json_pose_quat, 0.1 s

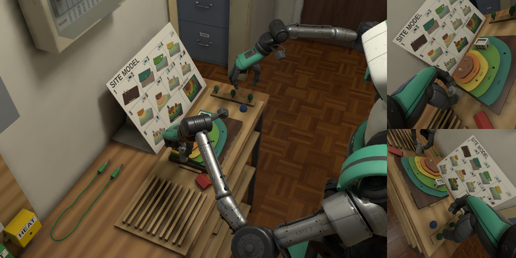R 516 -258 135, 0 -2 -100, 86 51 -1, 48, tips 15 15 124, 24 78 125, 7 78 126, -10 40 66, -21 39 59. L 589 96 106, 0 1 -100, -87 49 1, 20, tips 15 -29 124, 24 -64 125, 6 -66 125, -10 -41 61, -21 -40 55. Base. Camera 190 780 973, 33 -63 -70, -90 -43 -4
{"right": {"position": [0.516, -0.258, 0.135], "rotation": [0.004, 0.494, 0.870, -0.008], "gripper": 0.048, "thumb": [0.015, 0.015, 0.124], "index": [0.024, 0.078, 0.125], "middle": [0.007, 0.078, 0.126], "ring": [-0.010, 0.040, 0.066], "little": [-0.021, 0.039, 0.059]}, "left": {"position": [0.589, 0.096, 0.106], "rotation": [0.002, -0.503, 0.864, 0.006], "gripper": 0.020, "thumb": [0.015, -0.029, 0.124], "index": [0.024, -0.064, 0.125], "middle": [0.006, -0.066, 0.125], "ring": [-0.010, -0.041, 0.061], "little": [-0.021, -0.040, 0.055]}, "base": [0.000, 0.000, 0.000]}

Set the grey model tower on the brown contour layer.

{"right": {"rotation": [0.003, 0.493, 0.870, -0.008], "thumb": [0.015, 0.016, 0.124]}, "left": {"position": [0.606, 0.055, 0.132], "rotation": [0.003, -0.503, 0.864, 0.006], "gripper": 0.006, "thumb": [0.015, -0.033, 0.124], "index": [0.024, -0.062, 0.125], "middle": [0.006, -0.064, 0.124]}}
